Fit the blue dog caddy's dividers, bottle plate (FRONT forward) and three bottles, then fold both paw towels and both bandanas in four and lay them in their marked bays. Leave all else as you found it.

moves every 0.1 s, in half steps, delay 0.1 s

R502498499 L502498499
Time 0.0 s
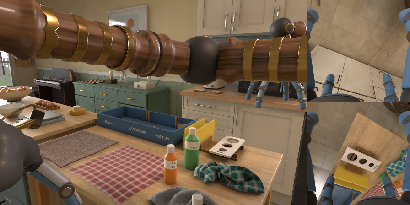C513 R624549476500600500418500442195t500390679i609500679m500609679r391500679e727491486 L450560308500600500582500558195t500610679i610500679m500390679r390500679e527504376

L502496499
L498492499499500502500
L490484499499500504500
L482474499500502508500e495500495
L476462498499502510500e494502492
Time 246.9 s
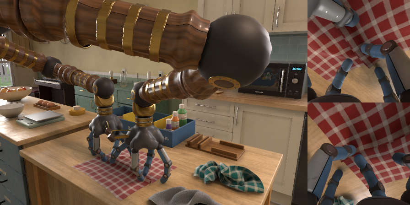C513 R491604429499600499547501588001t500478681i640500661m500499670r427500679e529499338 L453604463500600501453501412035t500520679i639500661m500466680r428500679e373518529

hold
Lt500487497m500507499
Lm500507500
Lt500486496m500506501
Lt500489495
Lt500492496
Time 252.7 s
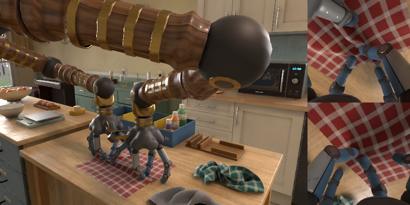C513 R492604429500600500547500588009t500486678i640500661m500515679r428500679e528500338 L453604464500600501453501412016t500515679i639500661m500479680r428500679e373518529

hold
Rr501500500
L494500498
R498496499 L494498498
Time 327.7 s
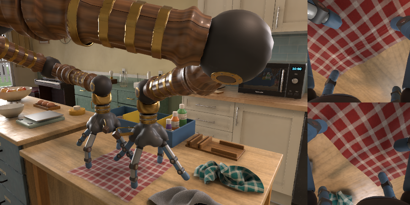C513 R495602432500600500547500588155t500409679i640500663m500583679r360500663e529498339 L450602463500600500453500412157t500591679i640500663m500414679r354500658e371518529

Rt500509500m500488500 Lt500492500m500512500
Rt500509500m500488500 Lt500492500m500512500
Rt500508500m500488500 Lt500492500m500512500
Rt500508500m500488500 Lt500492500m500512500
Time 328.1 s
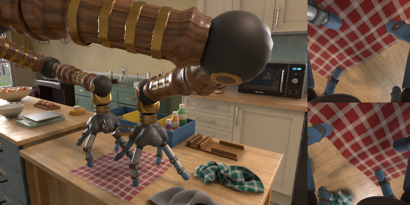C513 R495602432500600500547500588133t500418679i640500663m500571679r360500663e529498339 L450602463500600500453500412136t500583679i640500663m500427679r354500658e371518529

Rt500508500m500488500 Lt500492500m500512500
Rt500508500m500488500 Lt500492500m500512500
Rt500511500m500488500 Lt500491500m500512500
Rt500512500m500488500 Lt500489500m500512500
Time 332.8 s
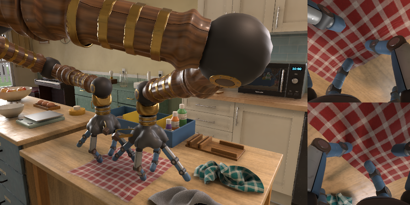C513 R495604431500600500547500588044t500468679i645500658m500532679r355500658e529499338 L450604463500600500453500412044t500532679i646500657m500468678r354500658e371519529

L498504499
R498502499 L498504501
R498504499
Lm500500501
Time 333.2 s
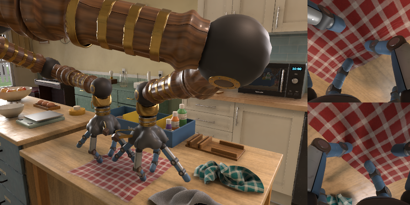C513 R495604431500600500547500588043t500468679i645500658m500531679r355500658e528499339 L450604463500600500453500412043t500531678i646500657m500468678r354500658e371520529

hold
Lt500502501
hold
Rt500502500m500498500 Lt500499501m500502501
Rt500504500m500496500 Lt500496500m500504500
Rt500504500m500496500 Lm500505500
Rt500504501m500496501 Lt500495500m500505500
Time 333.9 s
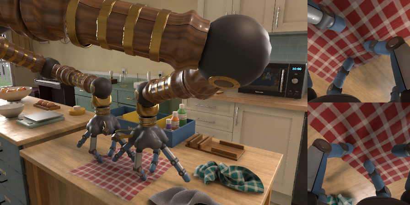C513 R495604431500600500547500588036t500472678i645500658m500528678r355500658e529499339 L450604463500600500453500412036t500528678i646500657m500473678r354500658e371519529

Rt500503501m500496501 Lt500496500m500504500
Rt500504501m500496501 L498504499t500496501m500504501
Rt500504500m500495500 Lt500496501m500504501
Rt500505500m500495500 Lt500497501m500504501
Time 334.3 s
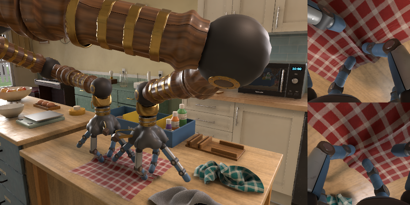C513 R495604431500600500547500588025t500478679i645500658m500523679r355500658e529499339 L450604463500600500453500412024t500522679i646500657m500478679r354500658e371519529

Rt500504500m500495500 Lt500496500m500505500
Rt500504500m500496500 Lt500496500m500505500
Rt500504501m500496501 Lt500496500m500505500
Rm500496501 Lt500496501m500504501
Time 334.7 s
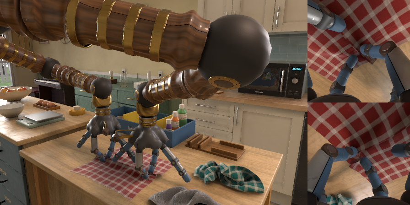C513 R495604431500600500547500588013t500484678i645500658m500517678r355500658e529499339 L450604463500600500453500412012t500516678i646500657m500485678r354500658e371519529

Rt500504501m500496501 Lt500497501m500504501
R498504499t500505500m500495500 Lt500496501m500504501
Rt500505500m500495500 Lt500496500m500505500
Rt500505500m500495500 Lt500495500m500505500
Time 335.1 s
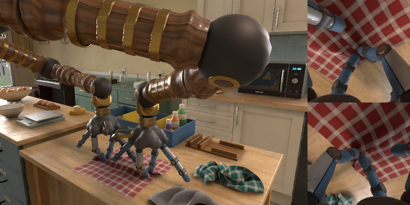C513 R495604431500600501547500588002t500489679i645500658m500511679r355500658e529499339 L450604463500600500453500412002t500511679i646500657m500490679r354500658e371519529

Rt500501500m500499500 Lt500499500m500505501
Rt500511493i497500502m500484490r503500502 Lt500489493i497500503m500516490r503500503
Rt500522486i492500506m500470479r508500506 Lt500478486i493500506m500531478r507500506
Rt500528480m500461469 Lt500470480m500539467
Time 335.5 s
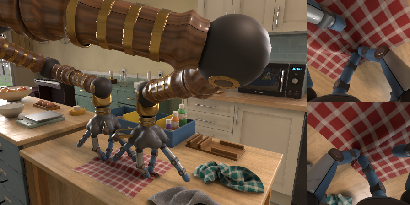C513 R495604431500600500547500588000t500490679i642500661m500509678r358500661e529499339 L451604463500600500453500412000t500510679i644500659m500492680r356500660e371519529

Ri492500506m500462470r508500506 Li492500506r508500506
Ri492500506r508500506 Li492500506r508500506
Ri492500505r508500505 Li492500506r508500506
Ri492500505r508500505 Li492500505r508500505
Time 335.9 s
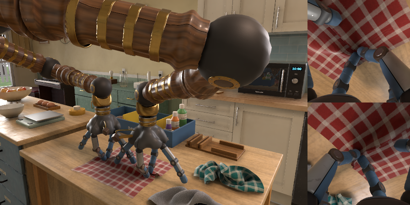C513 R495604431500600501547500588000t500491679i632500668m500510678r368500668e528499339 L450604463500600500453500412000t500509679i634500667m500492680r366500667e371519529

Ri492500505r508500505 Li492500505r508500505
Ri492500505r508500504 Li492500505r508500505
Ri492500504r508500504 Li492500505r508500505
Ri492500504r507500504 Li492500504r507500504
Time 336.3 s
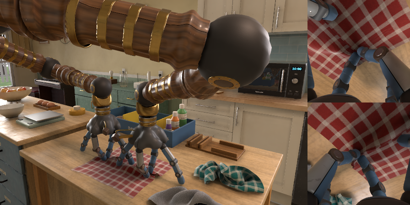C513 R495604431500600501547500588000t500491679i623500673m500510678r377500673e528499339 L450604463500600500453500412000t500509679i625500673m500492680r376500673e371519529

Ri493500504
Ri495500503r504500503 Li496500502
Rr504500502 Li496500502r502500501
hold
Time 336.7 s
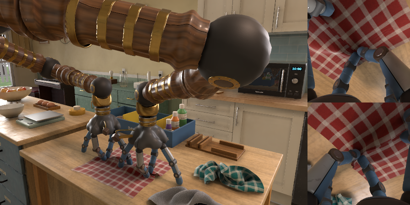C513 R495604431500600501547500588000t500491679i616500677m500510678r382500676e529499339 L450604463500600500453500412000t500509679i618500676m500492680r380500676e371519529

hold
Lr501500500
hold
Lr501500500
Lr503500501
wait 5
R498502499 L496504499
R498500499 L496502499
R498496499 L498500501
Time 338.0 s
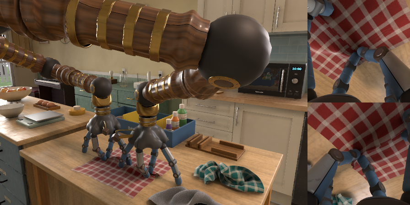C513 R495604431500600500547500588000t500491679i616500677m500510678r384500677e529499339 L450604463500600500453500412000t500509679i616500677m500492680r384500677e371519529

R498494499 L498496501
R496492499 L498494501
R496490499 L496492499
R498488499 L496490499
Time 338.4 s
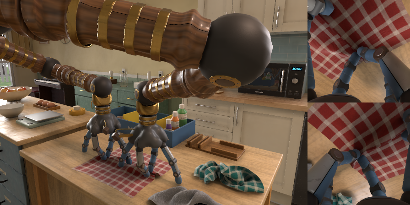C513 R495602431500600500547500588000t500491679i616500677m500509678r384500677e529499338 L450602463500600500453500412000t500509679i616500677m500492680r384500677e371519529

R498486499 L496488499
R496486499 L498486499
R496486499 L498486499
R498486499 L498486499e505488503
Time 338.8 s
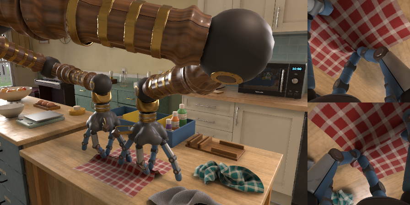C513 R495600431500600500547500588000t500491679i616500677m500509678r384500677e529497338 L450600463500600500453500412000t500509679i616500677m500492680r384500677e371518530

R498486499 L498486499
R498486499 L498486499
R498488499 L498488499
R496492499 L496492501
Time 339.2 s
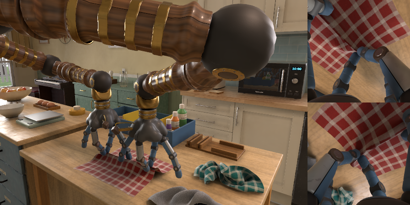C513 R495597431500600500547500588000t500491679i616500677m500509678r384500677e529495338 L451597463500600500453500412000t500509679i616500677m500492680r384500677e372516530

R496494499 L496496499
L498498499
L498498499
hold
hold
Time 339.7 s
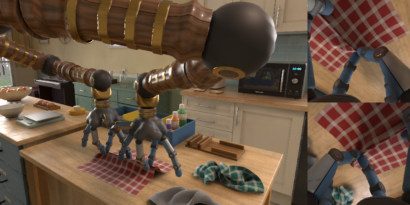C513 R495596431500600500547500588000t500491679i616500677m500509678r384500677e529495337 L450597463500600500453500412000t500509679i616500677m500492680r384500677e372516530

R498496499 L496496499
R496490499 L496490499
R494482498 L494482498
R494476498 L492476498
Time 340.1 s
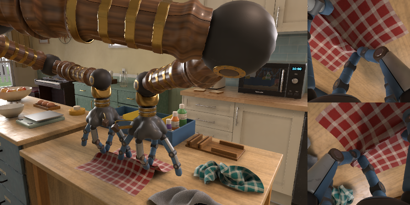C513 R495595431500600500547500588000t500491679i616500677m500509678r384500677e529495337 L450595463500600500453500412000t500509679i616500677m500492680r384500677e371515531

R494470498e504476507 L492470498
R492466498e503478503 L492466500
R490464497e502482499 L492466500
R491466496 L490466497
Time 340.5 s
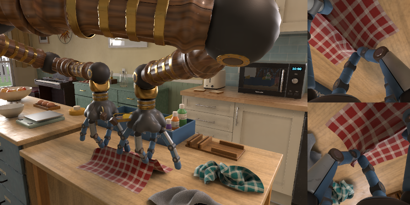C513 R493588431500600501547500588000t500491679i616500677m500509678r384500677e530490337 L449588463501600500453500412000t500509679i616500677m500492680r384500677e371512532

R489466495 L488466497
R487466494 L486466496e500480506
R483468493 L485468496
R481468495 L483470495
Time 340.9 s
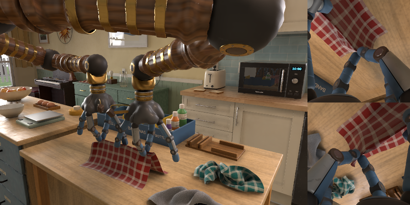C513 R491581429500600501547500588000t500491679i616500677m500509678r384500677e530486336 L447581462501600500453500412000t500509679i616500677m500492680r384500677e371508534

R479470492 L479472492
R479472492 L477472492
R477472492 L477472492
R475474491 L477474492
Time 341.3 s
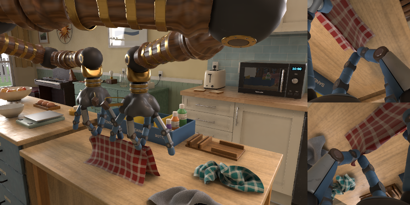C513 R487574428500600500547500588000t500491679i616500677m500509678r384500677e530483335 L442575460501600500453500412000t500509679i616500677m500492680r384500677e369506535

R476474489 L475476491
R474476489e502484507 L473476491e497486505
R472480488 L472478490e494486507
R470482488 L472482488
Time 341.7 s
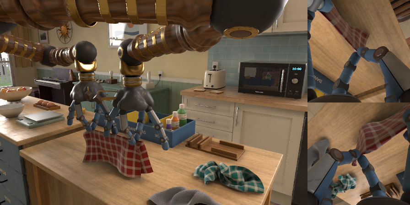C513 R482570426500600500547500588000t500491679i616500677m500509678r384500677e530480335 L437569459501600500453500412000t500509679i616500677m500492680r384500677e368504536

R468484487 L470486488
R467486485 L468488487
R467490485 L468490487
R470494488 L469492486
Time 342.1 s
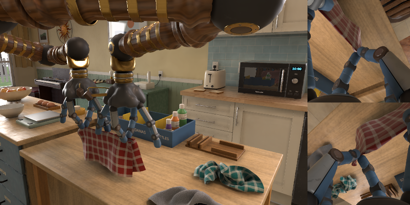C513 R475567422500600501547499588000t500491679i616500677m500509678r384500677e530479336 L431567456501600500453500412000t500509679i616500677m500492680r384500677e366504537

R481496493 L469494486
R492498498 L471494486
L480496491499500502500
hold
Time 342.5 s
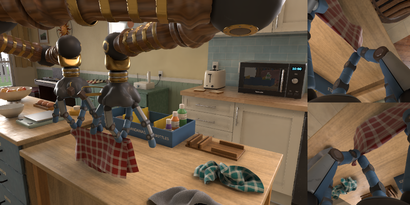C513 R473566422500600500547500588000t500491679i616500677m500509678r384500677e531480336 L426566453501600500453500412000t500509679i616500677m500492680r384500677e365505537

R499498498498500499500
hold
R498498499
hold
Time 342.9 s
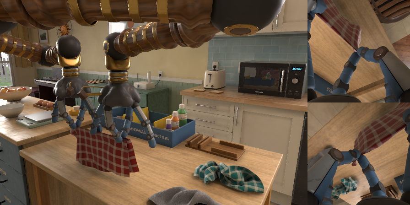C513 R473566422500600500547500588000t500491679i616500677m500510678r384500677e531479337 L426566453500600500453500412000t500509679i616500677m500492680r384500677e365505537

hold
hold
hold
hold
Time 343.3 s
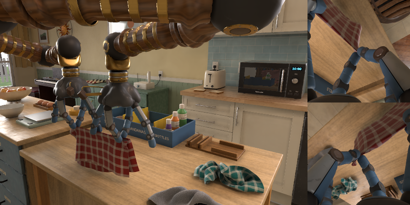C513 R473566422500600500547500588000t500491679i616500677m500510678r384500677e531479337 L426566453500600500453500412000t500509679i616500677m500492680r384500677e365505537

hold
hold
hold
hold
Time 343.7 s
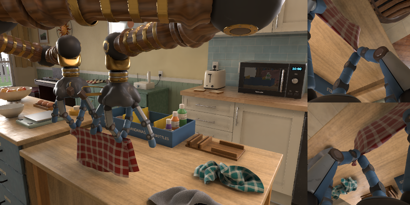C513 R473566422500600500547500588000t500491679i616500677m500510678r384500677e531479337 L426566453500600500453500412000t500509679i616500677m500492680r384500677e365505537

hold
hold
hold
hold
